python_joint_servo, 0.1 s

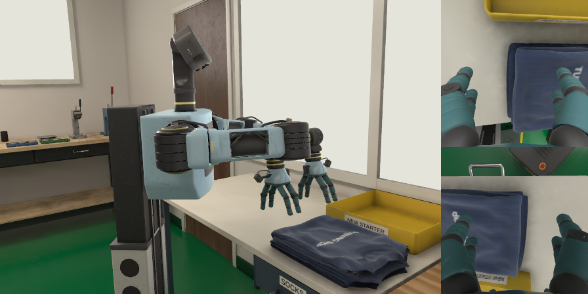R joints 92 -10 -99 90 -92 87 151, 336 118 140, 8 -10 -99, -62 78 -13, 112, tips 19 -66 131, 19 66 131, -19 66 131, -19 -66 131. L joints 75 61 -80 106 -97 81 -8, 482 250 135, 9 -11 -99, 62 -78 14, 112, tips 19 66 131, 19 -65 131, -19 -65 131, -19 66 131. Torso joints 714. Base. Camera 241 -998 532, -9 98 -16, 100 8 -3
right.servo_j([1.601, -0.169, -1.722, 1.569, -1.609, 1.525, 2.638])
right.gripper.move(0.112)
right.move_thumb(0.019, -0.066, 0.131)
right.move_index(0.019, 0.066, 0.131)
right.move_middle(-0.019, 0.066, 0.131)
right.move_ring(-0.019, -0.066, 0.131)
left.servo_j([1.303, 1.071, -1.396, 1.850, -1.696, 1.407, -0.132])
left.gripper.move(0.112)
left.move_thumb(0.019, 0.066, 0.131)
left.move_index(0.019, -0.065, 0.131)
left.move_middle(-0.019, -0.065, 0.131)
left.move_ring(-0.019, 0.066, 0.131)
torso.move(0.714)
base.move(0.000, 0.000, 0.000)

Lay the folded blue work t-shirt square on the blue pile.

right.servo_j([1.628, -0.051, -1.676, 1.664, -1.572, 1.538, 2.610])
right.move_thumb(0.019, -0.065, 0.131)
left.servo_j([1.343, 1.060, -1.377, 1.831, -1.664, 1.478, -0.141])
left.move_index(0.019, -0.066, 0.131)
left.move_middle(-0.019, -0.066, 0.132)
